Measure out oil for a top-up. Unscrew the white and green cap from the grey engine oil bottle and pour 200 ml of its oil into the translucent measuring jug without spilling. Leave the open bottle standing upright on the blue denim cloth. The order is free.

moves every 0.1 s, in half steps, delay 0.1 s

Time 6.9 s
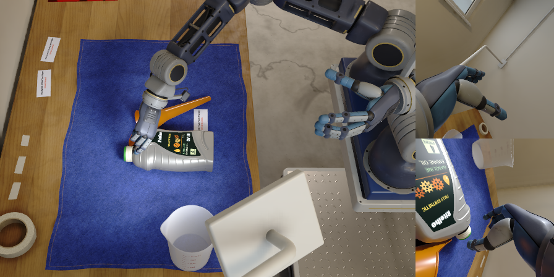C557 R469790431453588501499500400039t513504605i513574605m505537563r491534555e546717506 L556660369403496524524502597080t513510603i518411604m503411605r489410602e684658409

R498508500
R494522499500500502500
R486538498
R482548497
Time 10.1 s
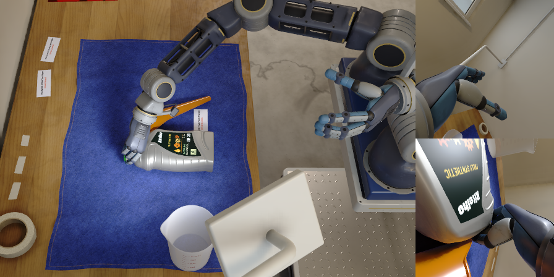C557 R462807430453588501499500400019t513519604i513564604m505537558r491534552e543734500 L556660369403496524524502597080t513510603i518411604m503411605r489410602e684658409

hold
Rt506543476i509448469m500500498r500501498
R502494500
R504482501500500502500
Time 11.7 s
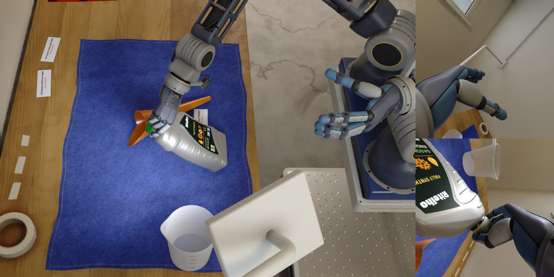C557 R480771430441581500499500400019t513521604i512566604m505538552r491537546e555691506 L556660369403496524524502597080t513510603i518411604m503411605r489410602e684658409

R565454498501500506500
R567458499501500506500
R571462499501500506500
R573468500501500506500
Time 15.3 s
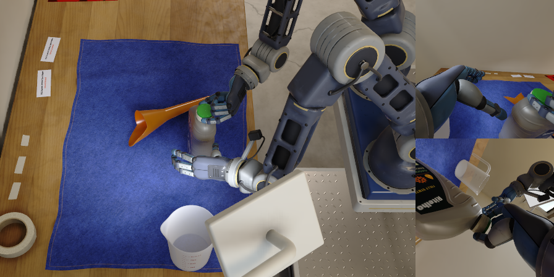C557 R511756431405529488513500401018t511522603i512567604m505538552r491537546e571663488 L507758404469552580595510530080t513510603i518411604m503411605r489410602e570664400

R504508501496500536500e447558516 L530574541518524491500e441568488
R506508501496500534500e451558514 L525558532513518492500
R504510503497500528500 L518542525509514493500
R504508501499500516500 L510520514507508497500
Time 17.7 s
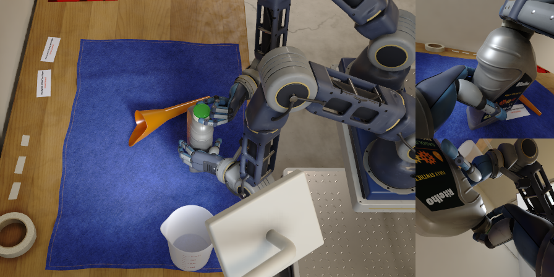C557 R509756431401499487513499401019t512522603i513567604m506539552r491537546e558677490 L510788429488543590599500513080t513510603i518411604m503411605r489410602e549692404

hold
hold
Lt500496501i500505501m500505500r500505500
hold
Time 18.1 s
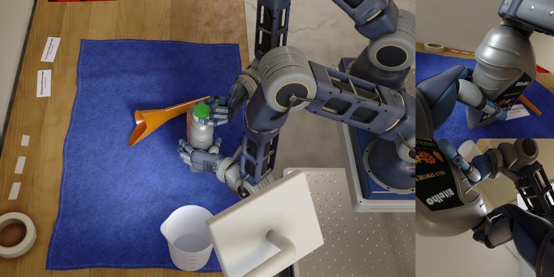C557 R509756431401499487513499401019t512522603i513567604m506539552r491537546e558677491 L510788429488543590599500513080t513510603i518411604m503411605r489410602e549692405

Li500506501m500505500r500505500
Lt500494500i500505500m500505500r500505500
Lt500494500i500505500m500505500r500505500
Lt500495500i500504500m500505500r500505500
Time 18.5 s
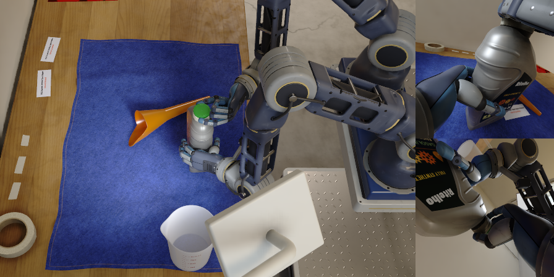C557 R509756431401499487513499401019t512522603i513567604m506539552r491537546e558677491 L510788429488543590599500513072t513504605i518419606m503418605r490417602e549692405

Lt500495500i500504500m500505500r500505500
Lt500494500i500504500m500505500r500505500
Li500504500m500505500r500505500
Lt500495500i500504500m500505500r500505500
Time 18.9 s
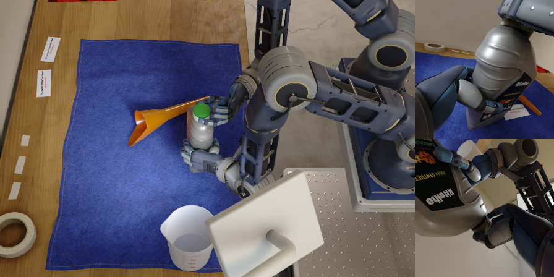C557 R509756431401499487513499401019t512522603i513567604m506539552r491537546e558677491 L510788429488543590599500513060t513497604i518424605m504424605r490423602e549692405

Lt499500500i500504500m500505500r500505500
Lt500499500i500499500m499500500r500505500
Lt501478499i500510500m500505500r500502500
Lt503457490i500522497m500511498r500505500
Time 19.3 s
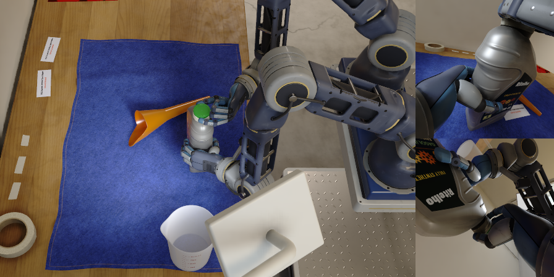C557 R509756431401499487513499401019t512522603i513567604m506539552r491537546e558677491 L510788429488543590599500513058t513497604i518426605m503426605r490427602e549692405

Lt505445479i499531493m501517496r500508500
Lt505447479
Lt505447478i499532493m500518496
hold
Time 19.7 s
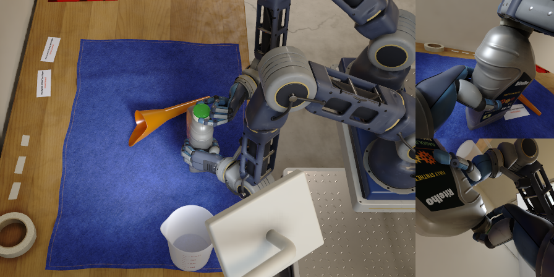C557 R509756431401499487513499401019t512522603i513567604m506539552r491537546e558677491 L510788429488543590599500513053t513493605i517428605m503427605r489427602e549692405

L500498500500500498500
hold
hold
R502504502502494498500
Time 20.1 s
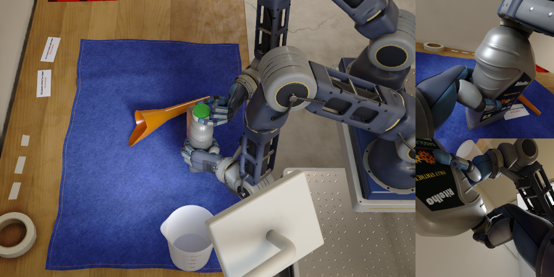C557 R509756431401499487513499401019t512522603i513567604m506539552r491537546e558677491 L510788429489543590599500513053t512493605i517428605m503427605r489427602e549692405

R501504504502486498500
R501504506502478500500
R499504506500472500500
R499504506500468498500
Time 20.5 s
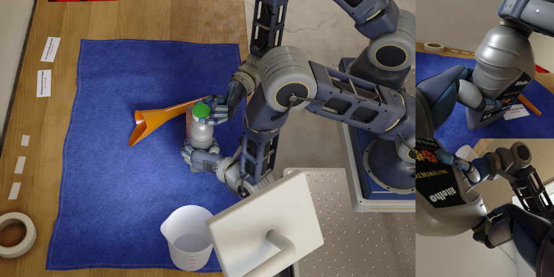C557 R509756431403499476524499403019t512522603i513567604m505539553r491537546e559677492 L510788429488543590599500513053t513493605i517428605m503427605r489427602e549692405

R501504506502466498500 L502498498
R501502504502466498500
R501502504502464498500
R501502504502462500500
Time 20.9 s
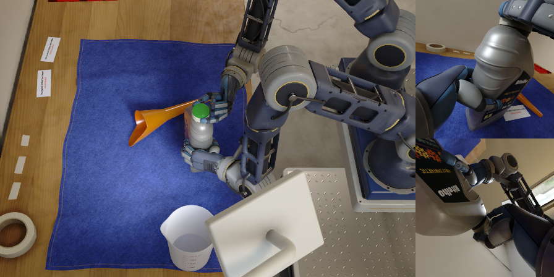C557 R508756431410499456544499410019t511523603i513568604m505539554r491537546e560678496 L510788429486543589599501515053t514493605i516427605m502427605r489428602e549692405

R501502504502462500500
R499502504502462498500t506539478
R499502504502462498500i509445467
R499504504502462500500
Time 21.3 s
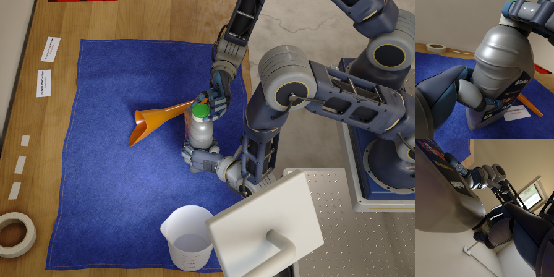C557 R508756431423499436564499423018t511523603i513568604m505539553r491537546e558680497 L510788429486543589599501515053t514493605i516428605m502427605r489428602e549692405

R499504504502464500500 Lt503447478m502517497r501508499
R497504504502466498500
R497504504502466498500
R497504504502468500500
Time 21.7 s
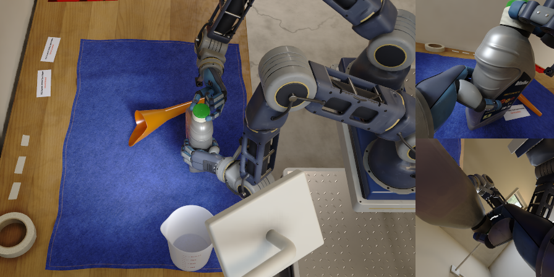C557 R508756431442499419581498442018t511522603i513568604m505538552r491537546e555684497 L510788429488543590599500514053t513493605i517428605m504427605r489427602e549692405

R495504503504470501500
R497504504504476501500
R499504504502482500500
R499504504502490498500
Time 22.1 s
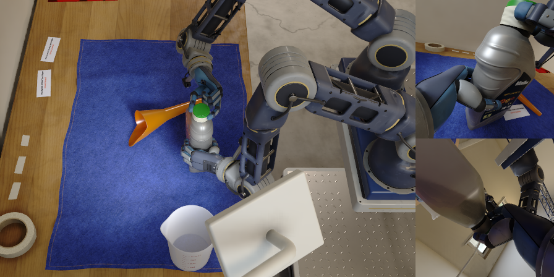C557 R508756431459499409591499459018t511522603i512568604m505538552r491537546e552689494 L510788429488543590599500513053t513493605i517427605m504427605r489427602e549692405

hold
hold
R499502504510498500500t506538480i508448473
R499500504521496497500t506534483i508451477
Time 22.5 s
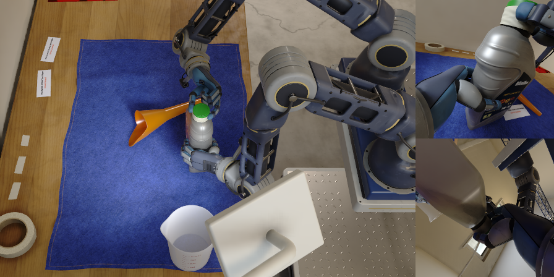C557 R508756431462500407593498462018t511522603i512568604m505538552r491537546e551690494 L510788429488543590599500513053t512493605i517427605m504427605r489427602e549692405

R501498504530496493500t505532486i507453480
R501498506534494489500t505530487i507455482
R499496504538492488500i508457483
R499496504540494488500t505531487i507459483
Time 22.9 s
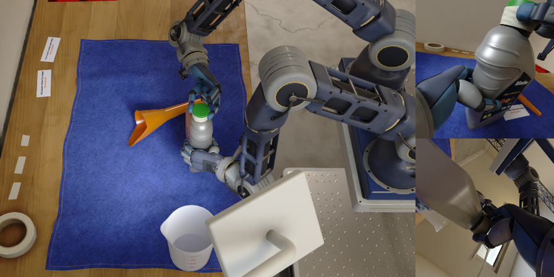C557 R508756431466517407594500466019t511520604i511566605m505538551r491537546e553685489 L510788429488543590599500513053t513493605i517427605m504427605r489427602e549692405

R499496504540494488500t504530488i507459484
R499498504540494488500t504529489i507460485
R497498504540494488500
R497498504540492490500t504528489
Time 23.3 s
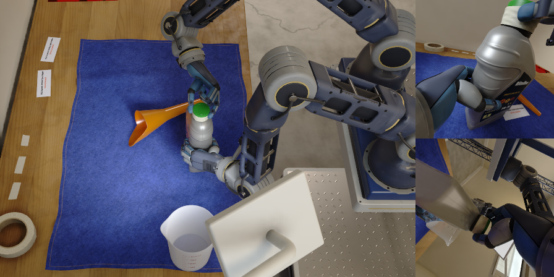C557 R508755431475548416596500472019t511520604i511565605m505538552r491537546e556678481 L510788430488543590599500513053t512493605i517427605m504427605r490427602e549692405

R497498504540492490500
R497498504540494492500i507461485
R498498502540494492500
R500498502540494492500
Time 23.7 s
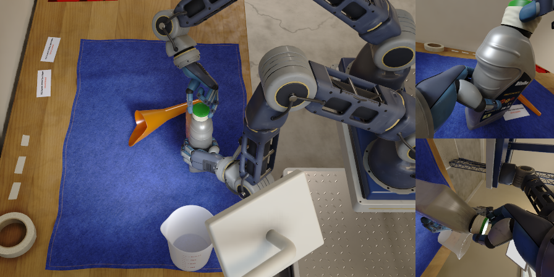C557 R508755431484571431597500477019t511520604i511565605m505538552r491537546e557676473 L510788430488543590599500513053t513493605i517427605m504427605r490427602e549692405

R500498502541494495500
R498498502541492495500
R498500502541492495500
R498500502541494495500
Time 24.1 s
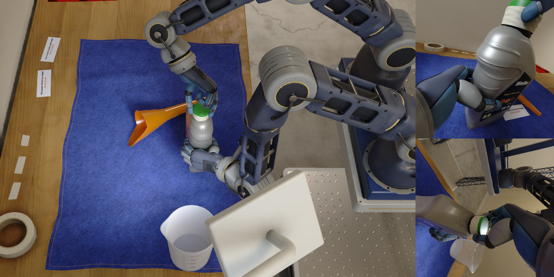C557 R509755430492588453599500483019t510520604i511565605m505538552r491537546e558676464 L510788430488543590599500513053t513493605i517427605m504427605r490427602e549692405

R500500500541494497500
R500502500541494497500
R498502500541492497500e500526437
R498502502541492499500e501530429
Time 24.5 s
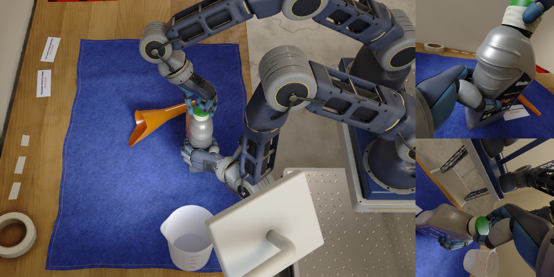C557 R509755430498598479599499488019t509520603i511564605m505538552r491537546e558679454 L510788430488543590599500513053t513493605i517427605m504427605r490427602e549692405

R500502500533494499500
R500502502524496500500t508529489i507462485e500520462
hold
R499504504508500503500
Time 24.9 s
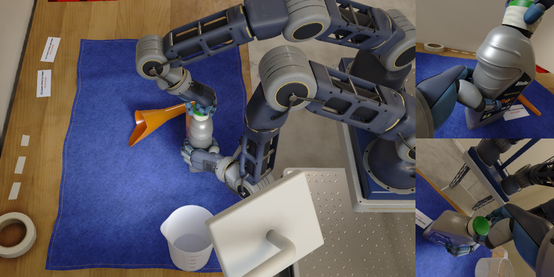C557 R509754430501600499600499493019t510519604i511564605m505538552r491537546e558683443 L510788430488543590599500513053t513493605i517427605m504427605r490427602e549691405

hold
hold
R502494500500500500500
hold
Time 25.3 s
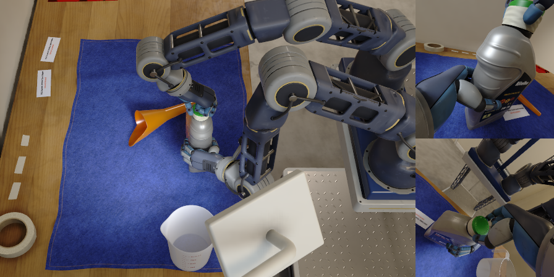C557 R509754430500600500600500493019t510519604i511564605m505538552r491537546e558683442 L510788430488543590599500513053t513493605i517427605m504427605r490427602e549692405

hold
hold
R502494500500500500500
Rt506532488
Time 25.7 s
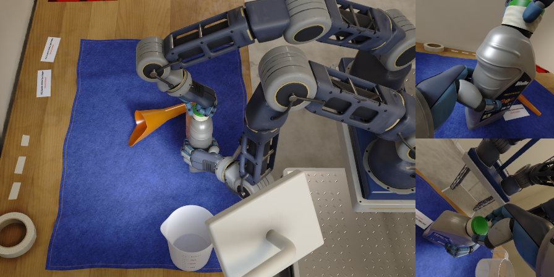C557 R509754429501600499600499494020t511518604i512562605m505538552r491537546e558683442 L510788430488543590599500513053t513493605i517427605m504427605r490427602e549691405

hold
hold
Lm499518496
R502494500500500500500
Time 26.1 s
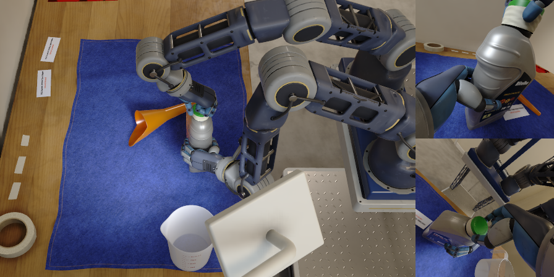C557 R509754429501600499600499494020t512517604i512562605m505538552r491537546e558684442 L510788429488543590599500513053t513493605i517427605m504427605r490427602e549691405

hold
hold
hold
R502498500t503521495i504477494
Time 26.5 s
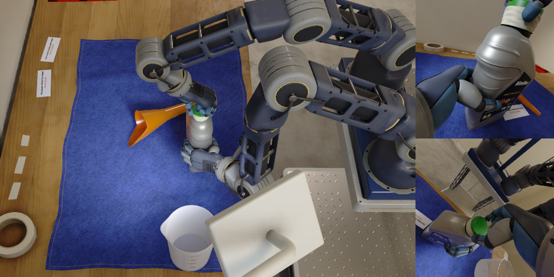C557 R509754429501600499600499494020t512517604i512562605m505538552r491537546e558684442 L510788429488543590599500513053t512493605i517427605m502427605r489427602e549691405

Rt501504500i501496500
Rt500498500i500502500
Rt500497500i499503500
Rt501491499i500507499m500500502r500499501
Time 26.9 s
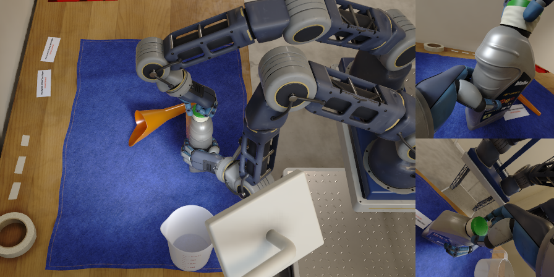C557 R509754429501600499600499494024t511515604i512564606m505538552r491537546e558684442 L510788429488543590599500513053t512493605i517427605m502427605r489427602e549692405

Rt502485499i501514499m500499505r500498505
Rt501489500r500498506
Rt501495500i501505500m500500505r500498506
Rt500500501i500498501m500500505r500499504
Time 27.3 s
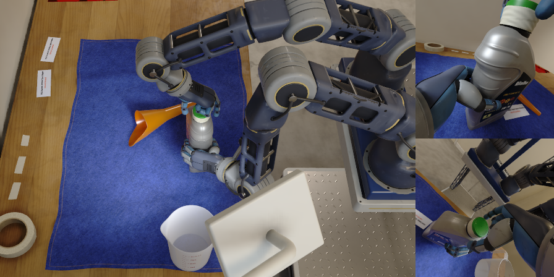C557 R509754429501600499600499494042t512502604i513577605m505537557r491534551e558684442 L510788429488543590599500513053t512493605i517427605m502427605r489427602e549692405

Rm500500505r500500503
R501502504t500501500i500498500
R500508510502502502500
R500510514504514503500
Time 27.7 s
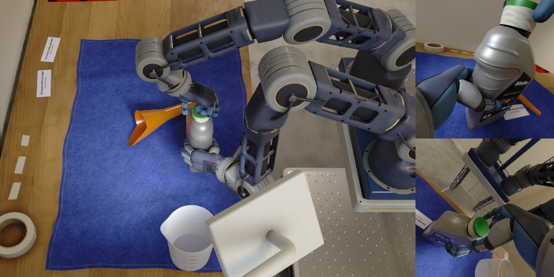C557 R509754430501600499600499494040t513503605i513574605m505537562r491534555e558684442 L510788429488543590599500513053t512493605i517427605m502427605r489427602e549692405

R501506508504540503500
R501500504502568502500
R502498502500590502500
R504498503498604502500
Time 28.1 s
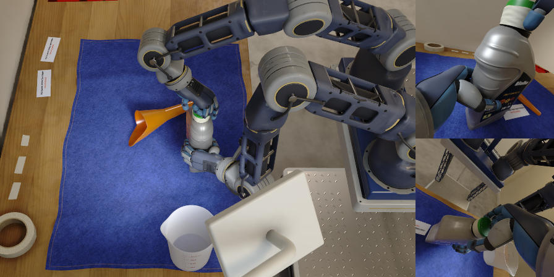C557 R509756431499600502591501458040t513504604i513574605m505537562r491534555e559681444 L510788429488543590599500513053t512493605i517427605m502427605r489427602e549692405

R504496501498608502500
R504496501500608502500
R504498501500608502500
R504498501500608502500
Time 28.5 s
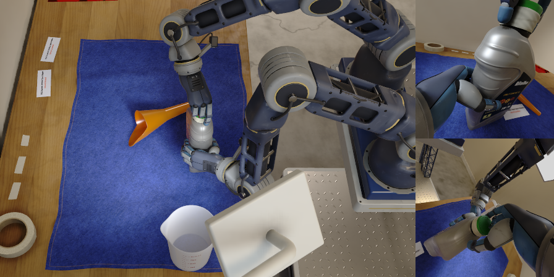C557 R509756431499600501531502405040t513504604i513574605m505537562r491534555e566670448 L510788429488543590599500513053t512493605i517427605m502427605r489427602e549692405

R504498501500608502500
R504496499500608502500
R504496501500608502500
R502498500500608502500
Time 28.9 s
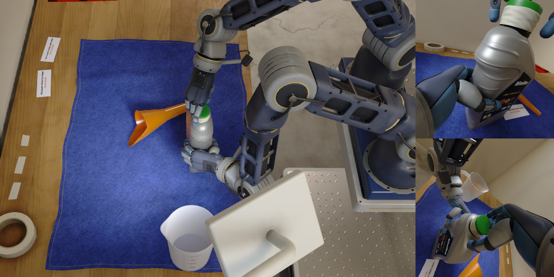C557 R509756431500600501452501412040t513504604i513574605m505537562r491534555e580659448 L510788429488543590599500513053t512493605i517427605m502427605r489427602e549692405

R502498498500608502500
R502498498502600502500
R502500498502578502500e536500455
R502500498502560502500e533518424
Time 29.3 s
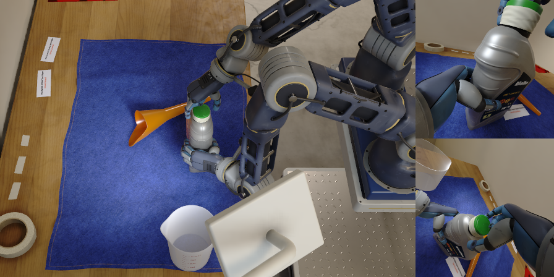C557 R510756431500600501404500470040t513504604i513574605m505537562r491534555e592654444 L510788429488543590599500513053t512493605i517427605m502427605r489427602e549692405

R500498498500538502500
R500494498500516502500
hold
hold
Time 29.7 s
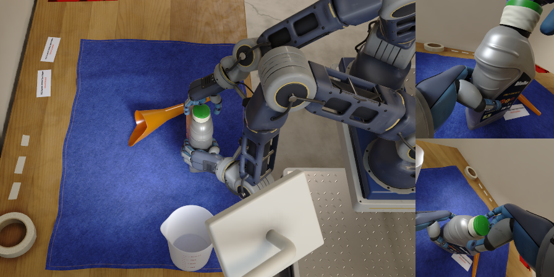C557 R510756431499600501400499493040t513504604i513574605m505537562r491534555e597656432 L510788429488543590599500513053t512493605i517427605m502427605r489427602e549692405

Rt500501500i500498500
R503494494500500500500t500505500i500494500
R506490491498500498500
Rt500505500i500494500
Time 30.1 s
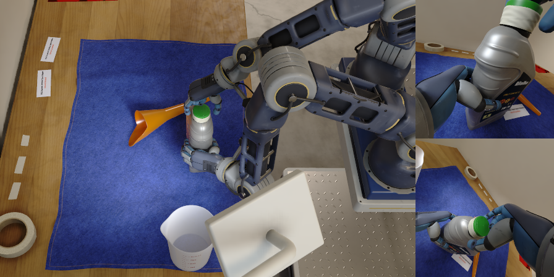C557 R510755430500600501400500493035t513506604i513571605m505537562r491534555e598656431 L510788429488543590599500513053t512493605i517427605m502427605r489427602e549692405

R504498499500496500500t500504500i500495500
R502500500500476500500t500504500i500495500
R502498500500454500500t500504500i500500501
R502496502500434500500t500504500i500501500
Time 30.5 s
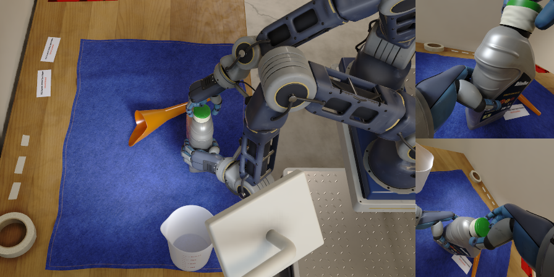C557 R510755430500600500402500481028t513511604i512566605m505537562r491534555e597655435 L510788429488543590599500513053t512493605i517427605m502427605r489427602e549692405

R502496500500416500500t500504500
R502496502500404500500t500504500
R500496502500396500500t500504500 Lt505448478i501532493m502518497r499509500
R500498502498392500500t500504500
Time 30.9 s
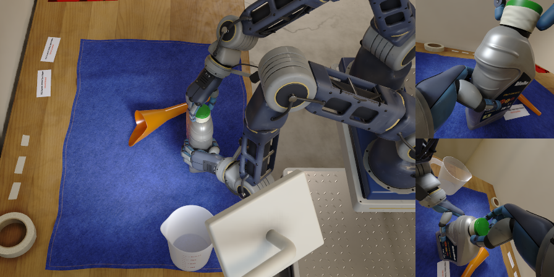C557 R510754430500600501433501426025t513515604i512568605m505537562r491534555e589654446 L510788429488543590599500513053t512493605i517427605m502427605r489427602e549692405

R502498502498390498500t500509499i501490499e430546505
R502498502500390498500t501522494i502477495m500500497r500500498
R500498502500390500500t502532488i504467489
R500498502500390500500t501533487i504468489r500500498
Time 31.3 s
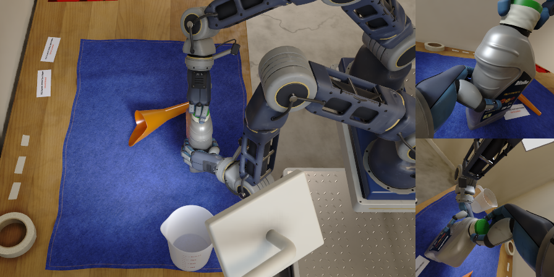C557 R510754430500600500508500400021t515518604i512564605m505537561r491534554e575663448 L510788429488543590599499513053t513493605i519427605m504427605r489427602e549692405

R500498500500390498500t501534486i506466488m500500497r500500498
R500498498502390498500r500500498
R500498498502392500500t505533486i496467487m500500497r500500498
R501500496500396500500m500500497r500500498
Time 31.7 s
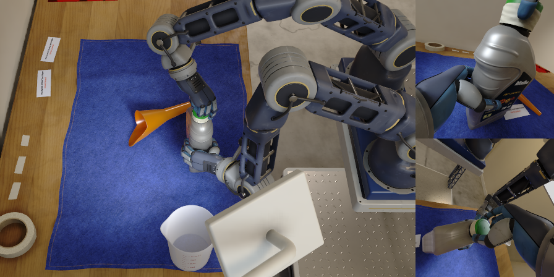C557 R510754430500600500578500438019t512519604i514564605m505537557r491534552e563675447 L510788429488543590599499513053t512493605i519427606m504427605r489426602e549691405

R501500496500410500500
R501498496502434500500m500500498r500501498
R500498498502466500500
Rm500501498r500501498
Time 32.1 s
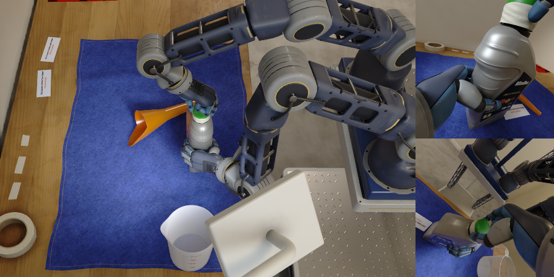C557 R509754430501600500600499491019t517519604i511564605m505537554r491535549e559683442 L510788429488543590599499513053t512493604i519427606m504427605r489426602e549691405

hold
Rt499533486r500501498
Rt499521494i504478495r500500499 Lt505448478m500518496r501509499
R502498498t500504500i501496500m500500501r500500501
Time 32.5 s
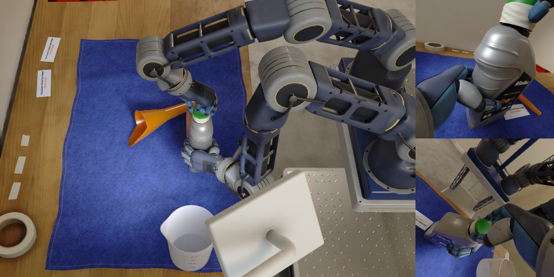C557 R509754430501600500600499492020t517519604i511564605m505538553r491536547e559683442 L510788429488543590599499513053t512493604i519427606m504427605r489426602e549692405

Rt500498500i500502500
Rt500497500i499503500
Rt499490499i499507499m500499501r500499501
Rt497483499i500514499m500499504r500499504
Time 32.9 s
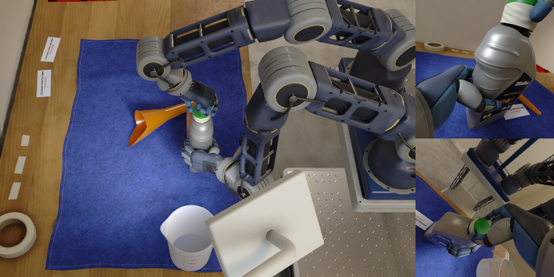C557 R509754430501600500600500492024t518516605i512567605m505538554r491536549e559683441 L510788429488543590599499513053t512493604i519428606m504427605r489426602e549692405

Rt496487500i501512500m500499506r500499504
Rt496494500i501503500m500499506r500499505
Rt498500500i501496500m500500505
Rt499502500
